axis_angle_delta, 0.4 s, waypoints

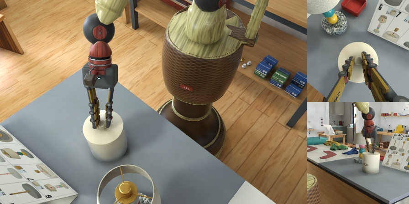R 638 -142 166, 45 13 -88, 29 -96 1, 23. Camera 973 188 867, -53 -25 -81, -41 91 -1

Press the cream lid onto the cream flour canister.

position: -0.3 0.1 -1.7; rotation: 0.35 0.94 0.01 0.4; gripper: 0.0
